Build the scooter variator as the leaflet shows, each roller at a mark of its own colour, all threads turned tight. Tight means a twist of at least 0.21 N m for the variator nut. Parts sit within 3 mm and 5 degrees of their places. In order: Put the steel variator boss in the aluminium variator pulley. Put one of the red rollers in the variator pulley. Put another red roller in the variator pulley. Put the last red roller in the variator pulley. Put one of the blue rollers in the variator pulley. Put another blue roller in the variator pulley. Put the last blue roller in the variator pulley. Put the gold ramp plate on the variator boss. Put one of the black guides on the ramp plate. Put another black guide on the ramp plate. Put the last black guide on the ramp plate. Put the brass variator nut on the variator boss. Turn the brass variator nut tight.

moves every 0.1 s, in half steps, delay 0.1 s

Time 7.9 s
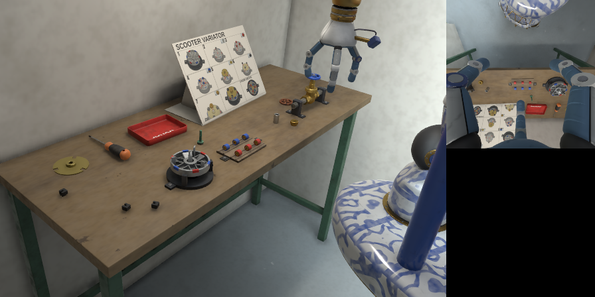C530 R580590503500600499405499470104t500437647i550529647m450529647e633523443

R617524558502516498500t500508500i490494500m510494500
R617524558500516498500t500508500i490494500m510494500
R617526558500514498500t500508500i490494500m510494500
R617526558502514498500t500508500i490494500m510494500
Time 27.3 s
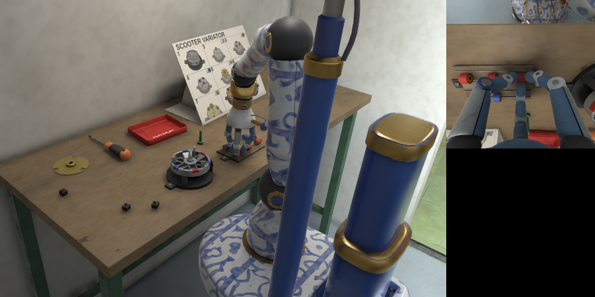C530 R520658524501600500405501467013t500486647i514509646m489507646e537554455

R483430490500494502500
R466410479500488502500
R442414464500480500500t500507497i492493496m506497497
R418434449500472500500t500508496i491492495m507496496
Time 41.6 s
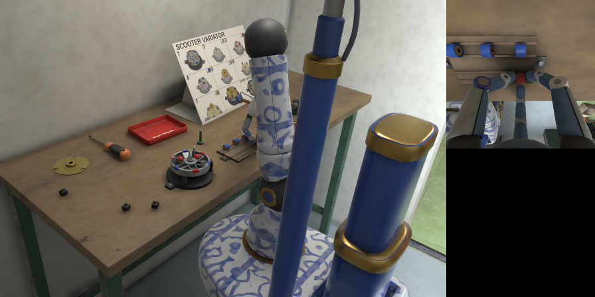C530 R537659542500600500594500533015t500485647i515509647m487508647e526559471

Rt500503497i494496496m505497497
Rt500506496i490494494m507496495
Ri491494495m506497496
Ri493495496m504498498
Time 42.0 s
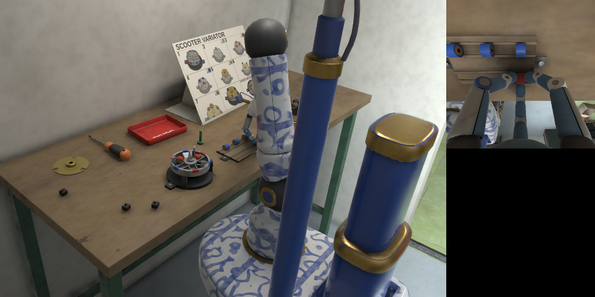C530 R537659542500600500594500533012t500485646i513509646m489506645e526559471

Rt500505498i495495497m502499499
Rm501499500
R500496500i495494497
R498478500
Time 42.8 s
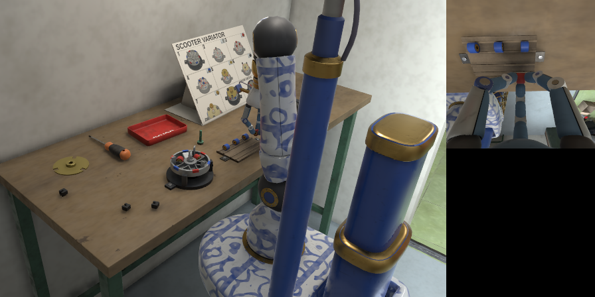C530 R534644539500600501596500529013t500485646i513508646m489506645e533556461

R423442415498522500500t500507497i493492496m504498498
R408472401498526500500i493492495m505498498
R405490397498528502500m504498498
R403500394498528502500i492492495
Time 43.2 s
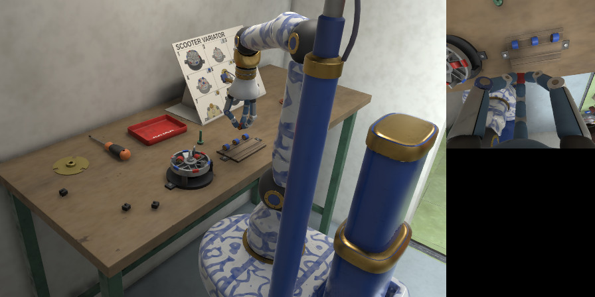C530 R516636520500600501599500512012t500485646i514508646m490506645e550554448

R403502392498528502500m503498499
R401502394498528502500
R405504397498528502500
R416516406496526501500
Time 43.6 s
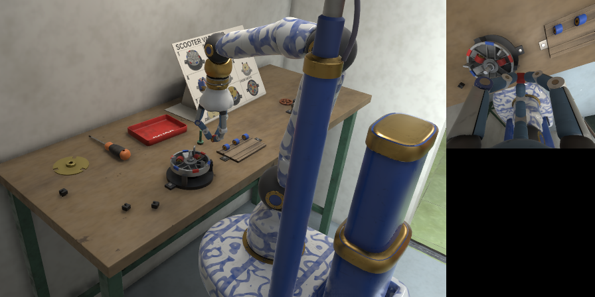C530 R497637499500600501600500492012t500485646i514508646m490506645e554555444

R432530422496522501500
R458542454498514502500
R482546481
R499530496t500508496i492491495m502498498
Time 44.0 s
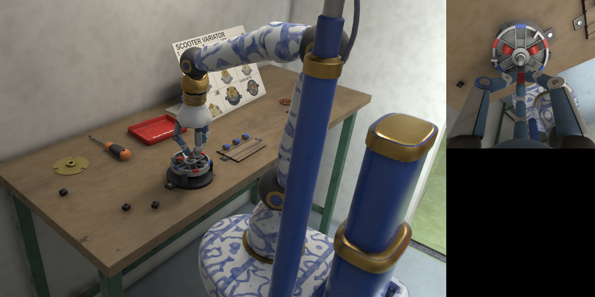C530 R487644488500600501598500482012t500485646i514508646m490506645e550554445

hold
R500502500t500506498i495494497m499500501
Rt500505498m499500501
R500502500t500506497
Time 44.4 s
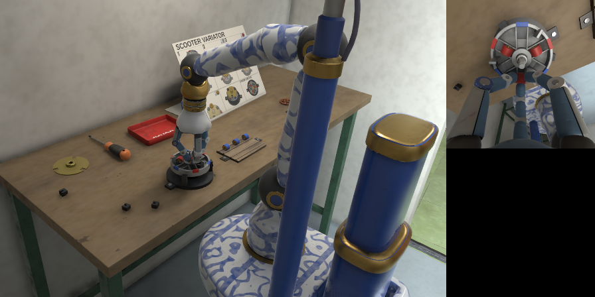C530 R487646488500600500598500482013t500485646i514508646m489506646e550554445

R502508500
R502516502
R500516502
R500514500i494493496m500499499
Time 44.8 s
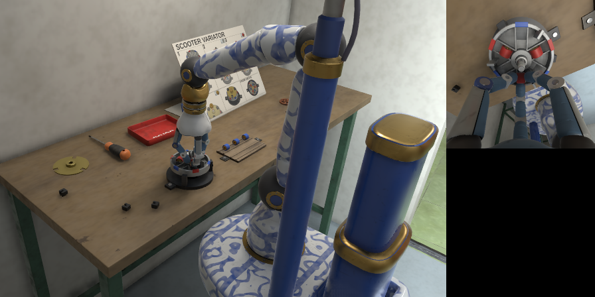C530 R487648488500600500598500482013t500485646i514508646m489506646e549554445

hold
Rt500507497m501499499
Ri493492496m501499500
hold
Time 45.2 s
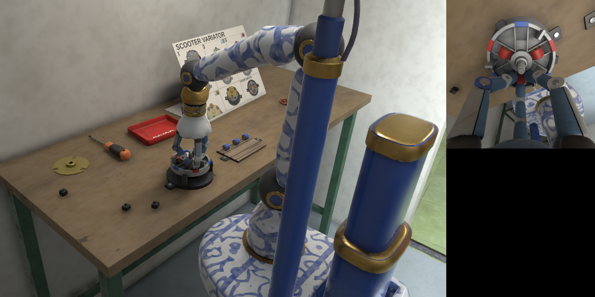C530 R488649488500600500598500482013t500485646i514508646m488506645e548554446

Rt500505498i495494497
Rt500502499i498498499m500500499
Rt500499500i501500500m499500500
Rt500499500i501501500m498501500
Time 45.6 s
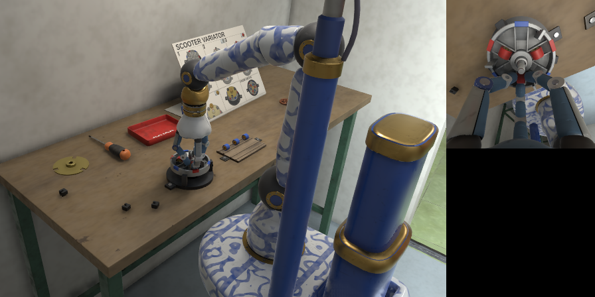C530 R488649488500600500598500482014t500484646i515509647m488506645e548554446

Rt500498500i502501500m498501500
Rt500498500m497502500
hold
Rt500498500i501500500
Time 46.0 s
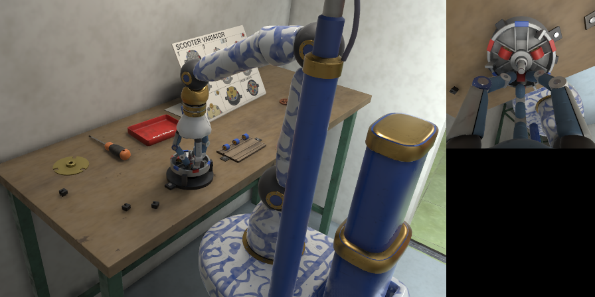C530 R488649488500600500598500482019t500482646i516509647m486508645e548554446

Rm498502501
Rt500498500m498502501
Ri501501500
Rm498501501
hold
R500496500
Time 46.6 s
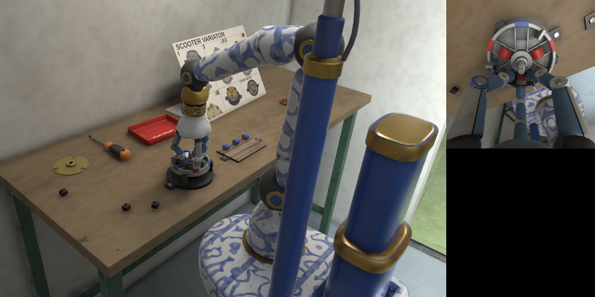C530 R488649488500600500598500482024t500480646i518510647m483510646e548554446

R500478500
R503456506t500497500i503501500m497502500
R516442528500490500500t500495500i504502500m496502500
R533442557500480500500
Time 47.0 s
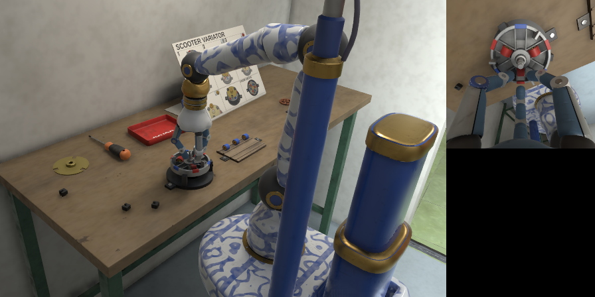C530 R489641491500600500599500484029t500477646i520511647m481511647e551554445

R548462591500468498500
R562486613500460498500
R566502624500454498500
R568512622502456500500
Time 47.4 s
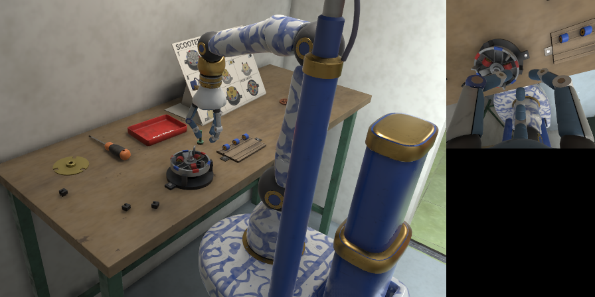C530 R500637512500600499599500511033t500475646i521512647m479512647e546554448

R560538609502464498500
R551564589502474498500
R533568559502484498500
R518556531
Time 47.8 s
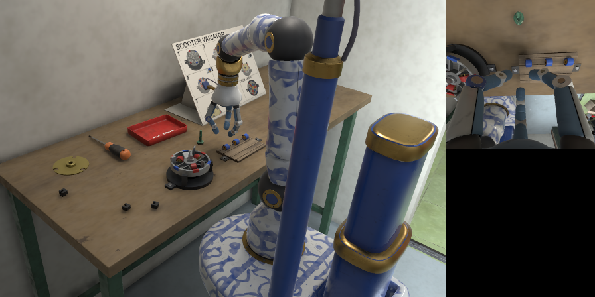C530 R511647530500600499595500531033t500475646i522512647m479512647e533555458

R507532511
hold
hold
hold
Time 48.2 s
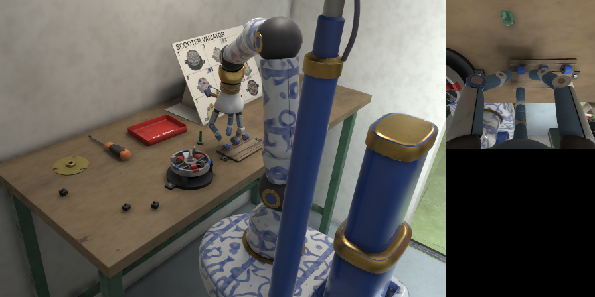C530 R512651532500600500595500531033t500475646i522512647m479512647e531556460

R500516500500498500500
R502532500
R502540500e479506509
R500536500e479506509
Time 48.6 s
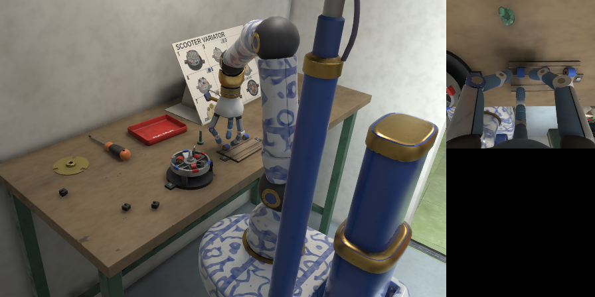C530 R512656532500600500595500532033t500475646i522512647m479512647e528556462

R500522500e487502504
hold
R500500500
Rt500502500i497499500m503499500
Rt500508500i492496500m508496500
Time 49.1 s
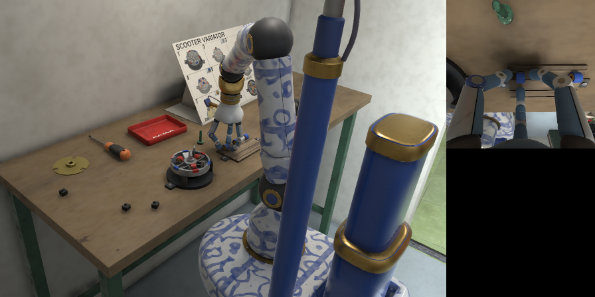C530 R512659532500600500595500532033t500475646i522512647m479512647e527557463

Rt500511500i489494500m511494500
Rt500511501i490494500m510494500
Rt500502499i496497498m504497498
Rt500504497i493495495m506496496
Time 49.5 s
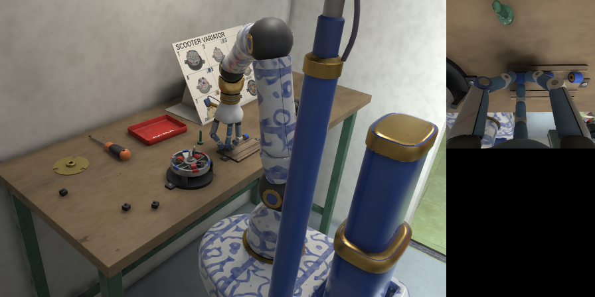C530 R512659532500600500595500532014t500484648i513508648m488507648e527557463

Rt500506495i490494493m508495494
Rt500504498i495496497m504498498
hold
hold
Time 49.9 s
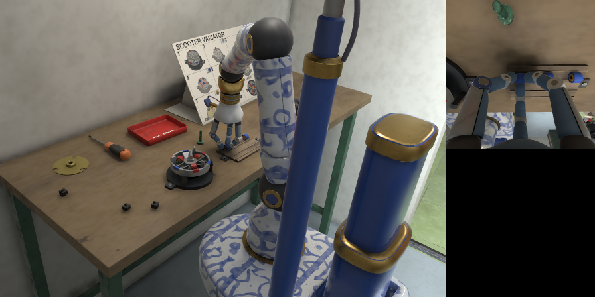C530 R512659532500600500595500532013t500484646i513508646m488506646e527557463

R500478498m504499498
R497454494500498500500
R489422480500492500500
R479406461500484500500
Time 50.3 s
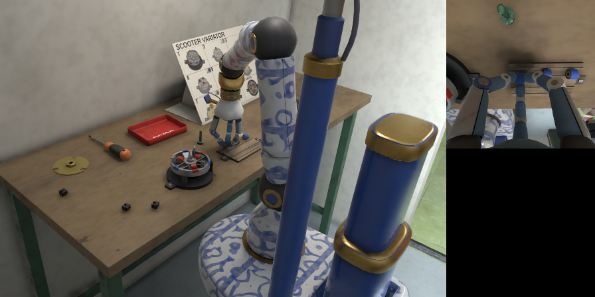C530 R511653531500600500594500533013t500484646i513508646m488506646e532555459

R465414431500472500500t500506497i494495496m505498497
R452438403500460500500i493494496m506497497
R443468385498454500500t500507497
R439492381498452500500
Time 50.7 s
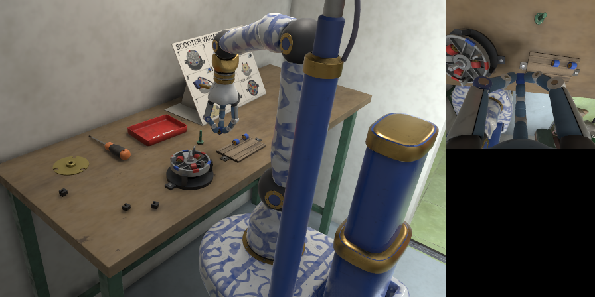C530 R503637515500600501585499553013t500484646i513507646m489506646e548554448

R446516394498456500500
R457532414498464500500
R475542448496480499500
R491544479
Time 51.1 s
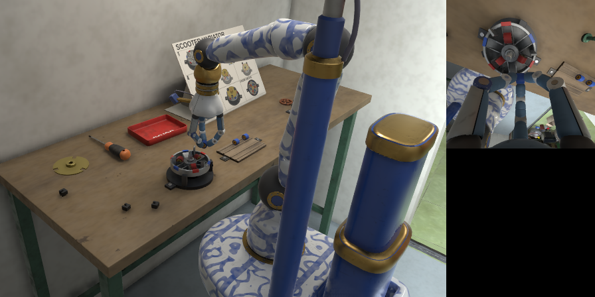C530 R493641495500600501566499575013t500484646i513508646m489506646e553554446

R499530496498498502500
Rt500505497i494494496m505498497
Rt500504498i496495497m502499499
hold
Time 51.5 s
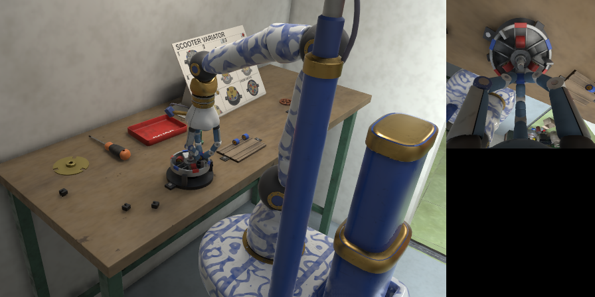C530 R493646494500600500565500576013t500484645i513507646m489506645e552554446

hold
R500508500500496500500
R500516500500490500500
R500516500
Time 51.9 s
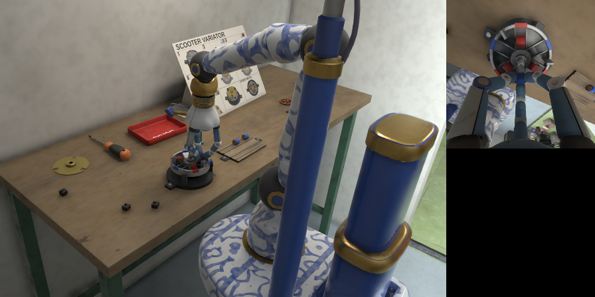C530 R493647494500600500564500577013t500484645i513507646m489507646e551554447

R500512500
R500508500
hold
hold
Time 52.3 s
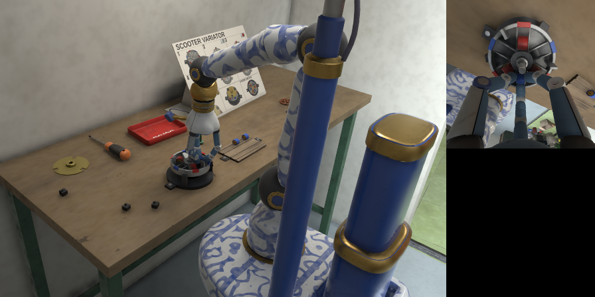C530 R493649494500600500562500579013t500484645i513507646m489507646e550554447

hold
Rt500502499i498497499m501499500
Rt500499500i499500500m501500500
Ri501500500m499500500
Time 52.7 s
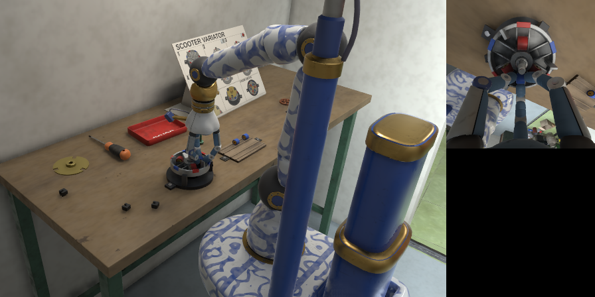C530 R493649494500600500562500579015t500483646i514508646m488507646e550554447

Rt500499500i502501500m498501500
Rt500498500
Ri502501500m498501500
hold
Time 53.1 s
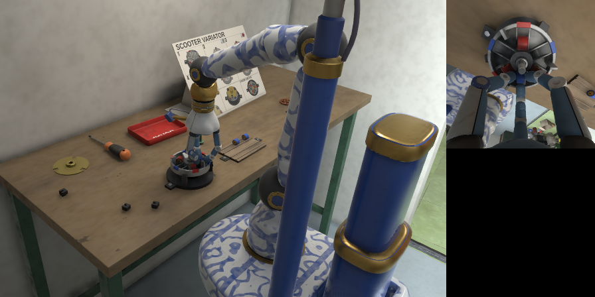C530 R493649494500600500562500579018t500482646i515509646m487508646e550554447

hold
Rt500498500i501500500
hold
hold
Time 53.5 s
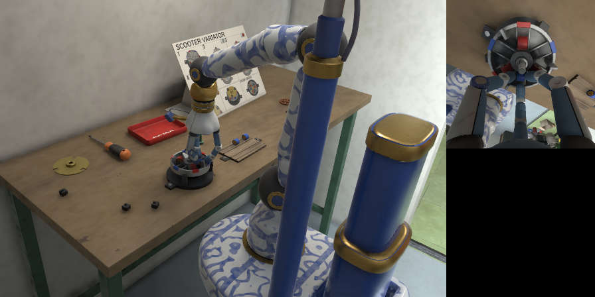C530 R493649494500600500562500579020t500481645i516509646m486508646e550554447

hold
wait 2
R500478500
R501454504500494500500t500496501i503502500m497502500
R510440517500470500500t500495501i505503500m493504500
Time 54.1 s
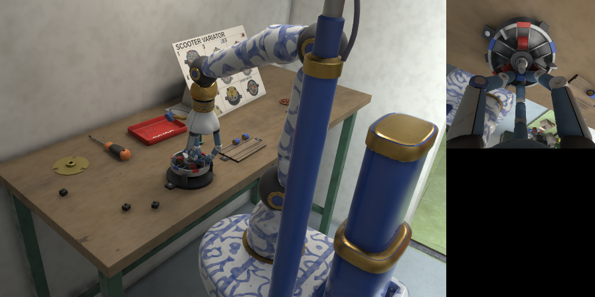C530 R493646494500600500562500579021t500480645i516509646m486508646e552554446

R520444535500442500500
R530464550500416498500i503502501e508502513
R536486561500400498500e499500520
R536498565500392498500
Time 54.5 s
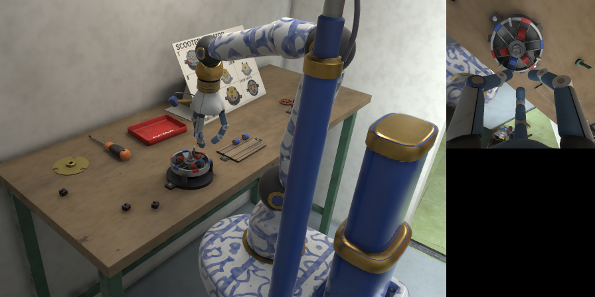C530 R497637502500600500520500598032t500475646i521512646m479512646e554555448

R538500566502390498500
R538500566502388500500m499500501
R538500566502388500500
R538500566502390498500
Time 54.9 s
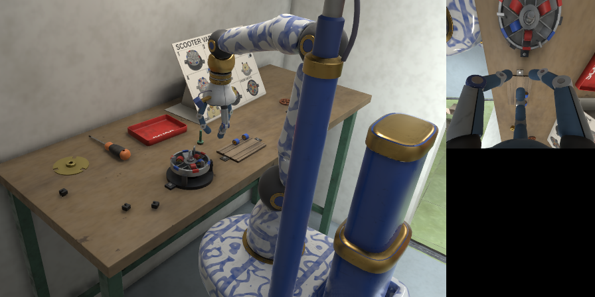C530 R505637516499600499444500583033t500475646i521512647m478512647e549554452

R538500564502390498500
R538502566502390498500
R537510568502392498500
R536536565502402498500e395514534
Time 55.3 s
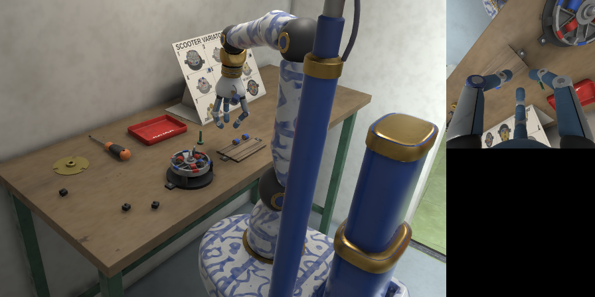C530 R513637529500600499402500519034t500475646i521512647m478512647e535555456

R534564561502418498500
R526570546502448498500
R519556527502476500500
R507532509502492500500
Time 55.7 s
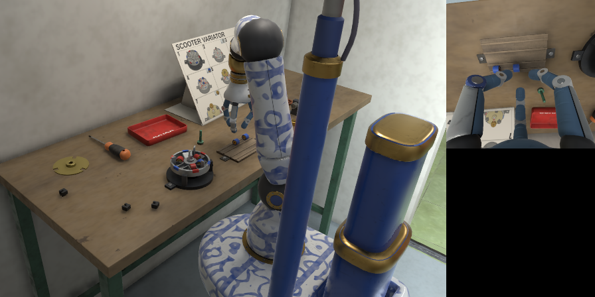C530 R519648540500600500404500470034t500475646i521512647m478512647e519559465

hold
hold
R500500500500500500500
R500500500
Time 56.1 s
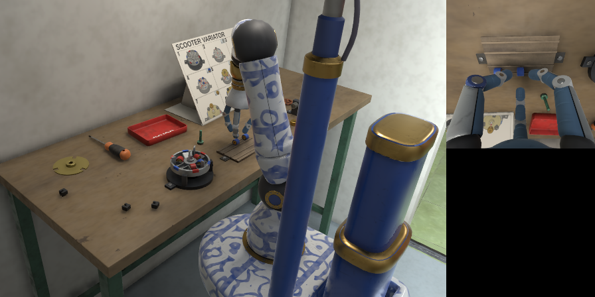C530 R520651541500600500405500469034t500475646i521512647m478512647e519559465

R498502500
R496514501500498500500
R493530505
R495538505
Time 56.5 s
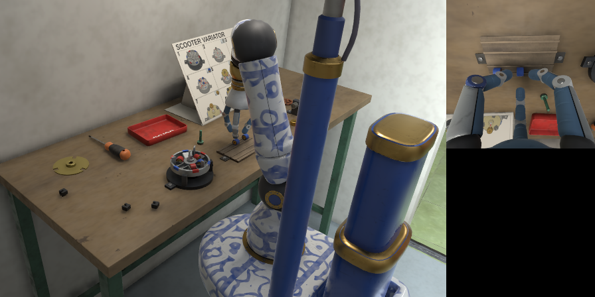C530 R519653541500600500405500468034t500475646i521512647m478512647e517560467

R498534502
R500520500
R500508500
hold
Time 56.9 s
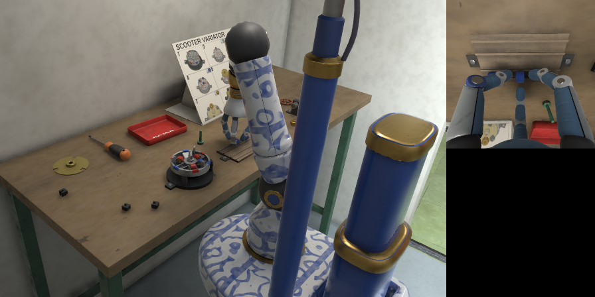C530 R519659542500600500405500468034t500475646i521512647m478512647e515561469

Rt500502501i497498500m503499500
Rt500508501i492496500m508496500
Rt500512500i489494500m511494500
Rt500508499i494497499m506496499
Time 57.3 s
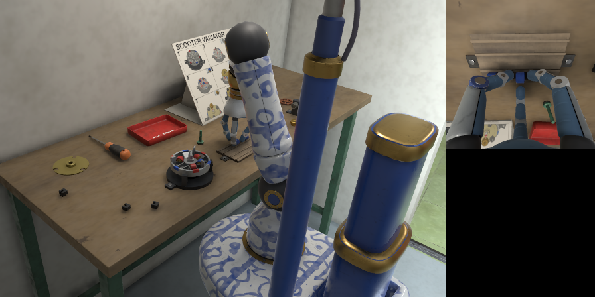C530 R519659542500600500405500468020t500482647i515509647m484509647e515561469

Rt500505498i493496497m507496497
Rt500507496i491494494m508495495
Ri491493494m508496495
Rt500508497i491493495
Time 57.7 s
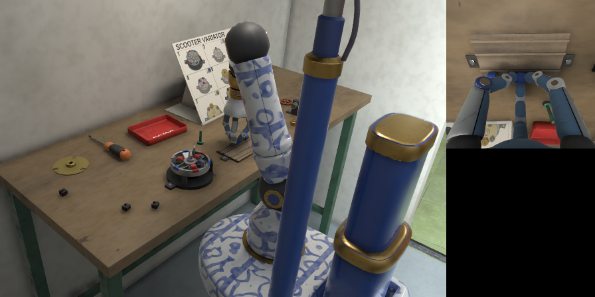C530 R519659542500600500405500468012t500485646i512508646m490506645e515561469

Rt500505498i494494497m503499499
Ri495494497
hold
R500496500
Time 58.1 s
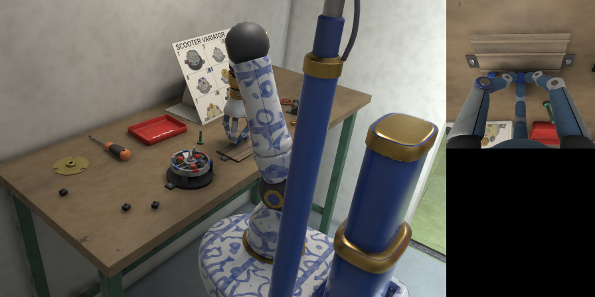C530 R519659542500600500405500468012t500485646i513508646m489506645e515561469

R498480500
R497458496
R486428486500504500500e527484463
R471406472500510500500e541478449
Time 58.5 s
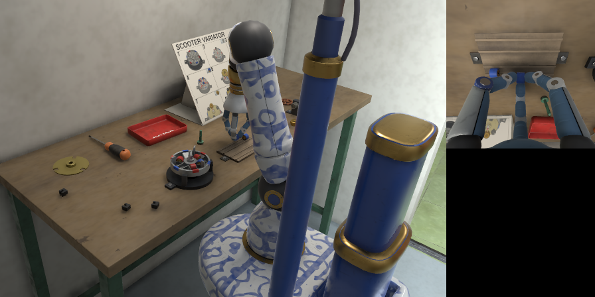C530 R518650541500600500405500469012t500485646i513508646m489506645e519559465

R449414447500520500500t500506497i493492496m505497497
R429436426498530500500t500507497i492492495m506497497
R415466410498534500500i492491495
R410488405498536502500
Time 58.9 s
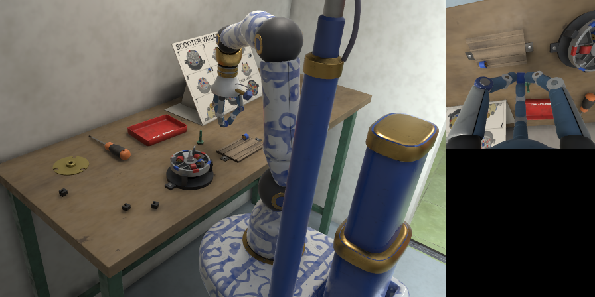C530 R504637527501600501401501487011t500485646i513508646m490506645e535554454

R408498403498536502500
R410504405498536502500t500508496
R423518415498532502500
R440534434498526502500
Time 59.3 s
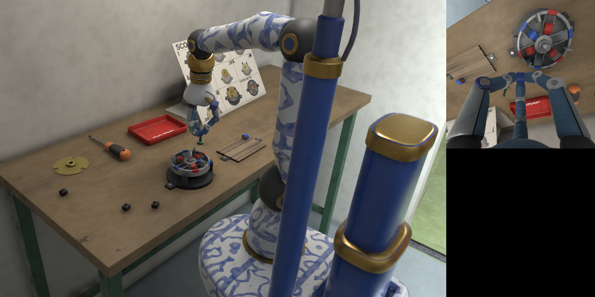C530 R487638508500600501401500512011t500485646i513508646m490506645e542554453

R465542463498516500500
R486542486
R498526498
R502510500500500502500t500505498i495493497m502499499
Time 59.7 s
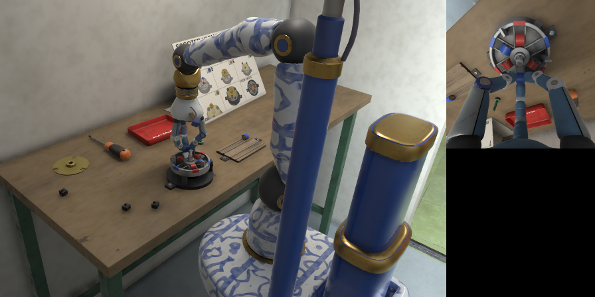C530 R482646503501600500402501519011t500485646i513508646m490506645e538554452

hold
Ri494493496
R500502500t500506497
R500508498500502500500
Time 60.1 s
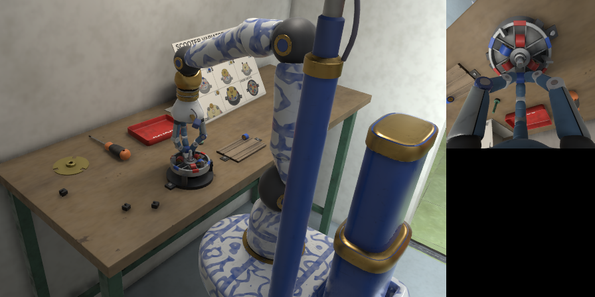C530 R482646504500600500402500519012t500484647i513507647m490506645e538554453

R500514498500504500500
R500514498
R502512500500502500500
R502508500m501499499
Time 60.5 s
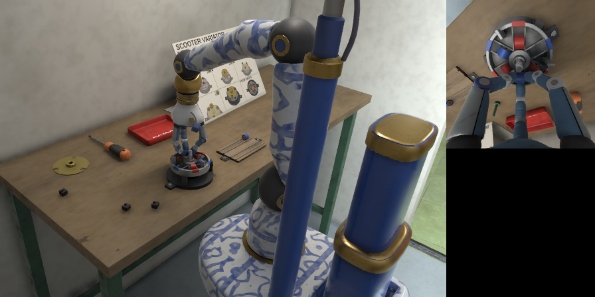C530 R482649503500600500402500521012t500484646i513507646m490506645e537554452

hold
hold
hold
Rt500503499i497497498m501499500
